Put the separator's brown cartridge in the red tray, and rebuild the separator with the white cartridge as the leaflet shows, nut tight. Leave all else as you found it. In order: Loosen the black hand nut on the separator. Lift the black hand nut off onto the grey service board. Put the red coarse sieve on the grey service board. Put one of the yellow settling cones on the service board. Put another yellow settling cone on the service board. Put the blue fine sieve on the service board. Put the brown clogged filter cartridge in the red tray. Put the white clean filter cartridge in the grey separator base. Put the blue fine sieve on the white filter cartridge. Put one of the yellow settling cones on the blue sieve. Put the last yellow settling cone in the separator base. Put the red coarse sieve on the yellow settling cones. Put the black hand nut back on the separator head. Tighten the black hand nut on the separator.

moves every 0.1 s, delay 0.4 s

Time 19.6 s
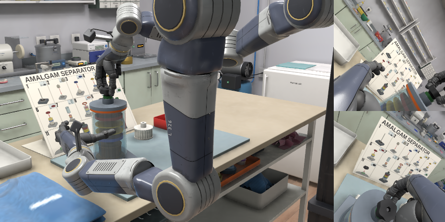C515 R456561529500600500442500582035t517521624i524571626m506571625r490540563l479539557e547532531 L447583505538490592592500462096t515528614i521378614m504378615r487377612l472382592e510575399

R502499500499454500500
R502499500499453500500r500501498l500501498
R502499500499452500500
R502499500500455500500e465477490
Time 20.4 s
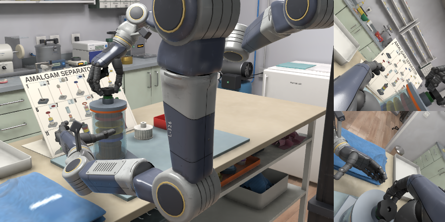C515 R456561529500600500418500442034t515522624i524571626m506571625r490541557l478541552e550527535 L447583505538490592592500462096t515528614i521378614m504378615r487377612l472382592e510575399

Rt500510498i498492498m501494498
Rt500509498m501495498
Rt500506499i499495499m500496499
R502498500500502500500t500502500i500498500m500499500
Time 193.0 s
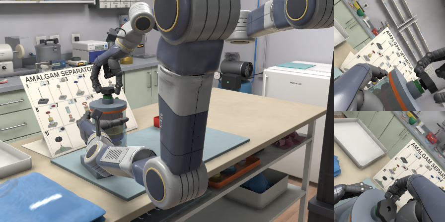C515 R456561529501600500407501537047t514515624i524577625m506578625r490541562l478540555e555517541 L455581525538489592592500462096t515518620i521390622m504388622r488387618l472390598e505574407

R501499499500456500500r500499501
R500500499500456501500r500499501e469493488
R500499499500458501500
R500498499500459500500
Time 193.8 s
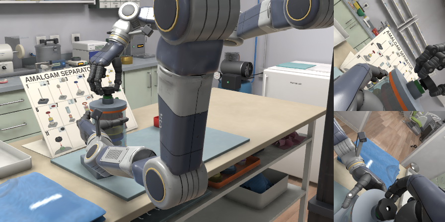C515 R456561529500600500432500427047t515516624i524578625m506578625r490540566l479539559e547517537 L455581525538489592592500462096t515518620i521390622m504388622r488387618l472390598e505574407

hold
hold
Rt500504500i500496500m500496500
R501500499501501500500t500505500i500495500m500495500
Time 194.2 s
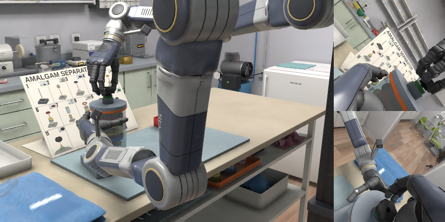C515 R456561529500600499455499411047t515516624i524578625m506578625r490540566l479539559e537514531 L454581525538489592592500462096t515518620i521390622m504388622r488387618l472390598e505574407

R501499499500502500500t500505500m500495500
R502499499500502500500t500505500i500496500m500495500
R502499499500502500500t500504500i500496500m500495500
R501500499500505500500t500501499i500500501m500499499
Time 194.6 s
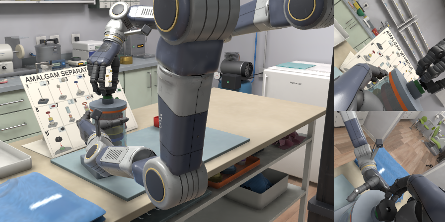C515 R456561529500600499455499411046t515516625i524577625m506577625r490540566l479539559e537514531 L455581525538489592592500462096t515518620i521390622m504388622r488387618l472390598e505574407

R501500500500518499500t501507499i500498500m500497499r500500499
R502500500501533499500t501513497i499495499m500495498r500500497l501501498e534513518
R502499499500540500500t502516497i499492498m500493498
R502499499500542501500r500500497l501501497e536505516
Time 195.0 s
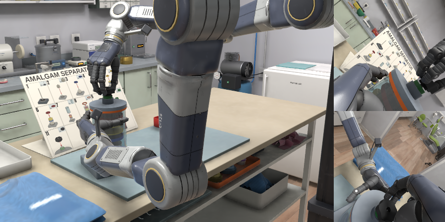C515 R456561529500600500452500412037t515520625i524573625m506572626r490540566l479539559e538514532 L455581525538489592592500462096t515518620i521390622m504388622r488387618l472390598e505574407

R502499498500543501500t503515497i499491498m500491498r500500497
R501499498500542501500l500500498
R501499498500541500500t504514497r500500497l500500498e509497504
R501499498500541500500t504515497l500500498
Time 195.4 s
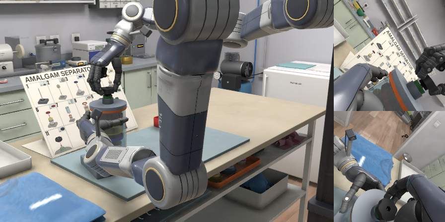C515 R456561529501600500416501445034t514523624i524573625m506572625r490540563l479539557e550519538 L455581525538489592592500462096t515518620i521390622m504388622r488387618l472390598e505574407

R501499498500543500500
R500499498501544500500r500501497l500501498
R500499498501547499500e471494489
R500499498500552499500
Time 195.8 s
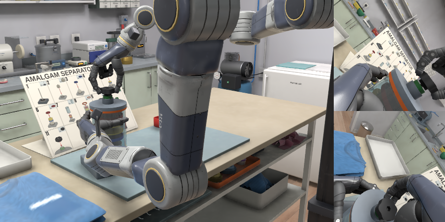C515 R456561529500600499400500505034t514523624i524572625m506571625r490540560l479540555e559518542 L455581525538489592592500462096t515518620i521390622m504388622r488387618l472390598e505574407

R500499499501555500500r500501499l500501498e455495476
R499499499501556500500
R499499499501556499500e451496463
R500499499501556499500m500493498r499501499
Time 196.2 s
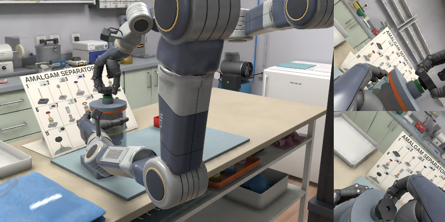C515 R457561529500600499426501567034t515523624i524572625m506571625r490541557l479541552e553516540 L455581525538489592592500462096t515518620i521390622m504388622r488387618l472390598e505574407

R500499499501544499500
R500499499501522499500
Rt505516496r500501500
R501499500
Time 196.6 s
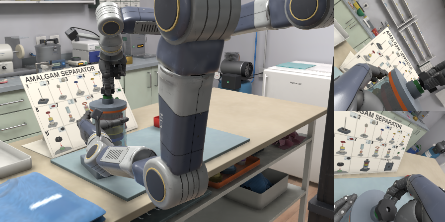C515 R456561529499600499499501600034t514522624i524571625m506570625r490542557l478541551e534514528 L455581525538489592592500462096t515518620i521390622m504388622r488387618l472390598e505574407

hold
R500499500500499500500t502508499i499496499m500496499
R500499500500497500500t499500500i500500501m500501500r500499500
R500499500500484500500t499499500i500502500m500502500e510497513
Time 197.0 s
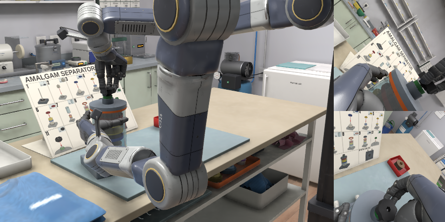C515 R456561529500600500529500596034t514522624i524571625m506570625r490543556l478542551e525514519 L455581525538489592592500462096t515518620i521390622m504388622r488387618l472390598e505574407

R500499500500464499500t500498500i500503500m500503500
R501499500500449499500t500497500i500504499m500503500
R503499500500445500500t500495500i500504500m500506500r500499502l500499501e545503536
R503499500500444500500t500496500m500505500r500497503l501498505
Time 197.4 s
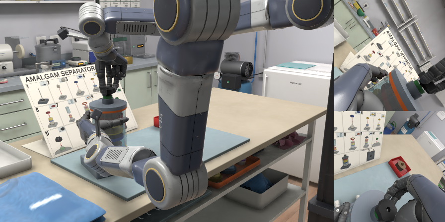C515 R456561529499600500524500597036t514520624i524573626m506571626r490542556l478542551e526514520 L455581525538489592592500462096t515518620i521390622m504388622r488387618l472390598e505574407

R502499499500444500500t501498500m500503500r500499506l500499504e544503525
R501499499500447500500l500499503
R501499499500452501500r500500503l500499504e528499513
R500499499499456501500r500500502l501499504
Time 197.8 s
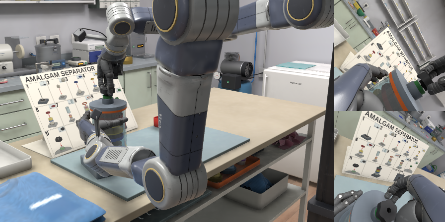C515 R456561529500600500452500588045t514516624i524577625m506577626r490541557l478541551e540514533 L454581525538489592592500462096t515518620i521390622m504388622r488387618l472390598e505574407

R500499501499458500500r500500502l501500504
R500499500499459500500r500500502e501506499
R500499500500459501500r500500502
R500498499500458501500r500500502
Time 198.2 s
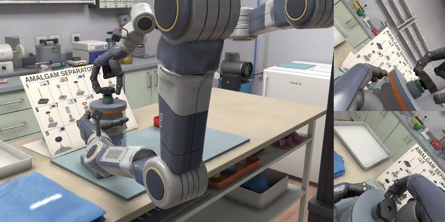C515 R456561529500600500407500538047t515515624i524577625m506578626r490540562l478539556e556515542 L455581525538489592592500462096t515518620i521390622m504388622r488387618l472390598e505574407

R501499499500457500500
R501500499500458500500
R500500499500459500500
R500500499500461500500
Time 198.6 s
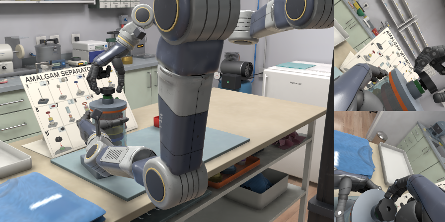C515 R456561529500600500403500477047t515515624i524577625m506578626r490540565l479539559e558517542 L455581525538489592592500462096t515518620i521390622m504388622r488387618l472390598e505574407

R501498498500473501500
hold
R502499499
hold
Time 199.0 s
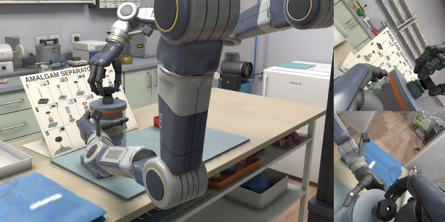C515 R456561529501600500435500424047t515515624i524577625m506578626r490540566l479539560e545517536 L455581525538489592592500462096t515518620i521390622m504388622r488387618l472390598e505574407

hold
hold
Rt500505500i500495500m500494500
R501500499500501500500
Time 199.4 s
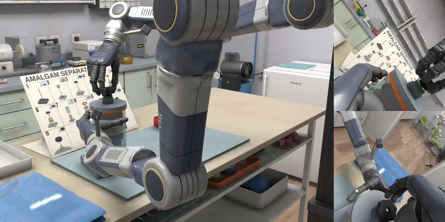C515 R456561529500600499455499411047t515515624i524577625m506578626r490540566l479539560e537514531 L455581525538489592592500462096t515518620i521390622m504388622r488387618l472390598e505574407

R501499499500502500500t500505500i500495500m500494500e500496501
R502499499t500504500i500495500m500494500
R502499499501502500500t500499500i500495500m500494500
R502500500501505500500t500503500i500498500m500497499
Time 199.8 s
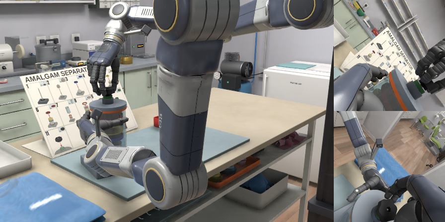C515 R456561529500600500455500411043t515517624i524575625m506576626r490540566l479539560e537514531 L455581525538489592592500462096t515518620i521390622m504388622r488387618l472390598e505574407

R502500501500518500500t501510498i499497499m500496498r500500498l500500498
R502500501500533500500t502517497i499495499m500494497r500500497
R502499500500540500500i499493498m500492497l501500497
R502499500500542500500t502516497i499491498m500490497r500500497e533504515
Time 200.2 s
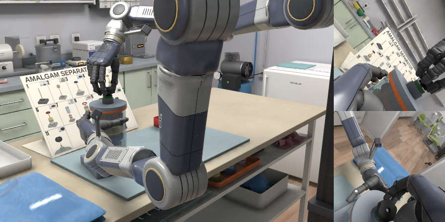C515 R456561529500600500453500412037t515519625i524571626m506571626r490540566l479539560e538513532 L455581525538489592592500462096t515518620i521390622m504388622r488387618l472390598e505574407

R501499500500543501500r500500497l501501497
R501499499500542501500
R501499499500542500500r500500497l500500498
R501499499500542500500m499490497l500500498
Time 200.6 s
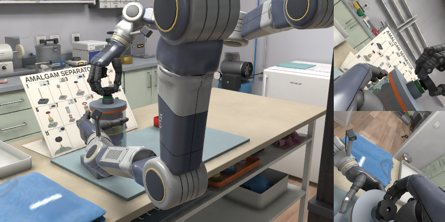C515 R456561529501600500417501445035t515522624i524571625m507572626r490540563l479539557e550518538 L455581525538489592592500462096t515518620i521390622m504388622r488387618l472390598e505574407

R501499499500542500500r500501497l500500498
R501500499500543500500
R501500499500546500500l500501498
R501499499500550500500r499501498
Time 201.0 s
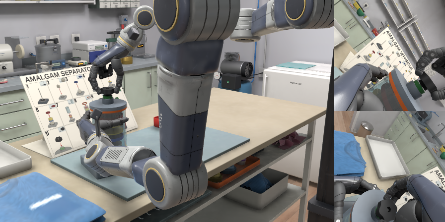C515 R456561529500600500400500505034t515522624i524571625m507572626r490540560l479540554e559516543 L455581525538489592592500462096t515518620i521390622m504388622r488387618l472390598e505574407

R501499500500554500500e456495477
R501500500501556499500
R501499500501556499500r500502499l500501499e452497464
R501499499500556500500
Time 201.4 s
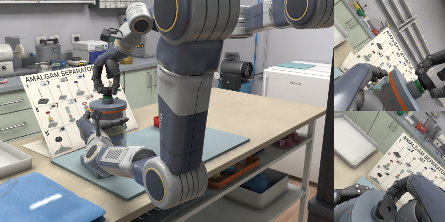C515 R456561529500600499424500565034t515522624i524571625m506572626r490541558l479541552e553513541 L455581525538489592592500462096t515518620i521390622m504388622r488387618l472390598e505574407

R502499499500545500500
R502499499501523500500
hold
R502499499500500500500
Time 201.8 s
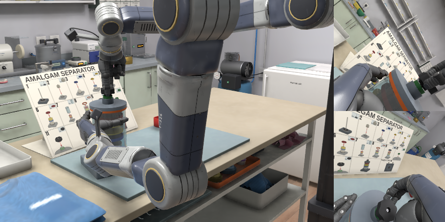C515 R456561529500600500498500600034t515521625i524570625m506571625r490542556l478542551e534512529 L455581525538489592592500462096t515518620i521390622m504388622r488387618l472390598e505574407

hold
R501499499500499500500t501509498i499496499m500495498
R501499499500497500500t500501500i500499500m500499500
R501499499500486500500t500499500i500501500m500501500e509498511
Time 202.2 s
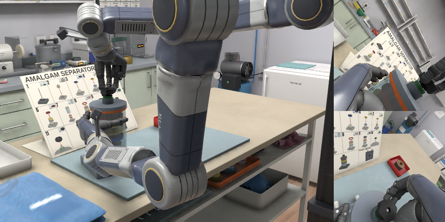C515 R456561529500600500529500596034t515521625i524570625m506571625r490543556l478542551e525512520 L455581525538489592592500462096t515518620i521390622m504388622r488387618l472390598e505574407

R501499500500466500500t500497500i500502500m500503500
R501500500500451500500t499496500i500504500m500504500e538501536
R502500500500445500500t499495500i500506500m500506500r500499502l500499501
R502499499500444500500t500497500m500504500r500498504l500498504e546501532
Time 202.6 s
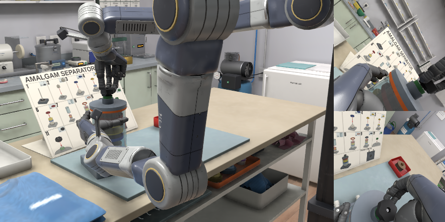C515 R456561529500600500527500596036t515520624i524571625m506571626r490543556l478542551e526512520 L455581525538489592592500462096t515518620i521390622m504388622r488387618l472390598e505574407

R502499499499445500500t500499500r500497505l501497504
R501499499499447501500r500499506l501499505e540502520
R500499499499452501500t500501500e531499514
R500499500500456501500r500500504l500500502
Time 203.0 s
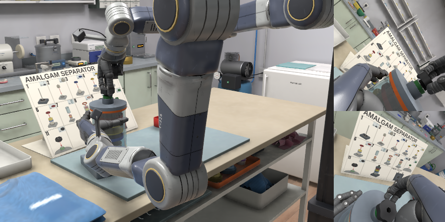C515 R456561529500600500453500588046t515515625i524576625m506577626r490542557l478541551e540512533 L455581525538489592592500462096t515518620i521390622m504388622r488387618l472390598e505574407

R500499500499458501500l500500502
R500499500499460501500r500500502e504508500
R500499500499461501500r500500502l500500502
R500499499500459500500
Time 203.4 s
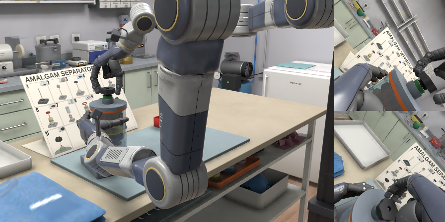C515 R456561529501600500408501539048t515515625i524578625m506578626r490541563l479540556e556512542 L455581525538489592592500462096t515518620i521390622m504388622r488387618l472390598e505574407

R501499499500457500500
R500499499500458500500
R500500499500459500500
R500500498500460501500
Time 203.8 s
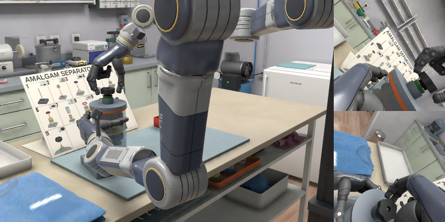C515 R456561529500600500404500472047t515516625i524578625m506578626r490540566l478539559e559515542 L455581525538489592592500462096t515518620i521390622m504388622r488387618l472390598e505574407

R501499498500470501500
hold
R502499499501497500500
hold
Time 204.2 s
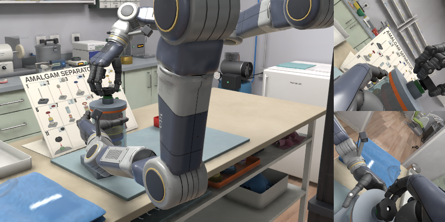C515 R456561529501600500439500421047t515516625i524578625m506578626r490540566l478539559e546516536 L455581525538489592592500462096t515518620i521390622m504388622r488387618l472390598e505574407

Rt500501500i500499500m500499500
R501499499500501500500t500505500i500495500m500494500
Re499496500
R501499499500502500500t500505500i500495500m500494500
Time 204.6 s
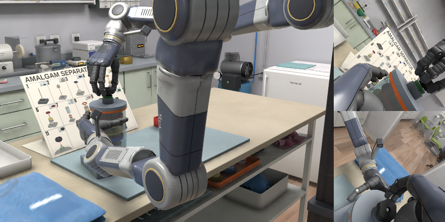C515 R456561529500600500456500410047t515516625i524578625m506578626r490540566l478539559e537513531 L455581525538489592592500462096t515518620i521390622m504388622r488387618l472390598e505574407

Rt500505500i500495500m500494500
R502500499500502500500t500500499i500494500m500499500
R502500499500502500500t500504499i499498500m500497499r500500499
R502500500501512500500t501511498i499496499m500495498r500500497l501500498
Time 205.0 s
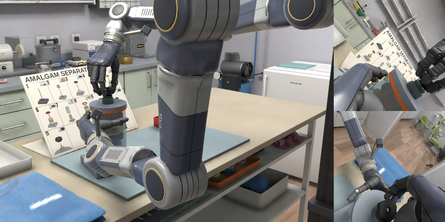C515 R456561529500600499455500411040t515519625i524574625m506573626r490540566l478539559e537513531 L455581525538489592592500462096t515518620i521390622m504388622r488387618l472390598e505574407

R502500501501528500500t502517497i499494498m500492497
R502499500500538500500i499493498r500500497l501501497e537509520
R502499499499541500500t502516496i499491498m500491497r500500497
R502499499500543501500r500500497l500500498
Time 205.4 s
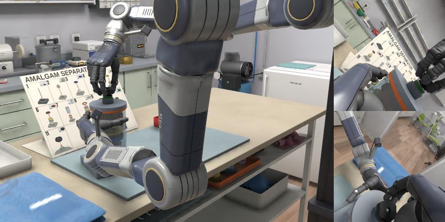C515 R456561529500600500450500413037t515520624i524572626m506571626r490540566l478539559e538513532 L455581525538489592592500462096t515518620i521390622m504388622r488387618l472390598e505574407

R501499499500543501500t502515497r500500497l500500498
R501499499500541500500r500500497l500500498
R501499499500540500500
R501499499500540500500t503515497r500501497l500501498
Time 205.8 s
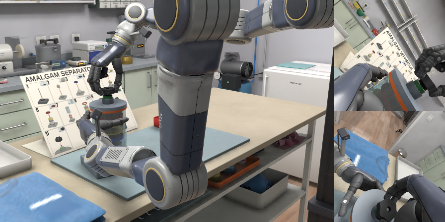C515 R456561529501600500412500453034t514523624i524572625m506571625r490540562l479540556e553516540 L455581525538489592592500462096t515518620i521390622m504388622r488387618l472390598e505574407

R501499499501542500500
R501499499501544500500
R501499498500548500500r499501499l500501498
R500499499500553500500e459495480
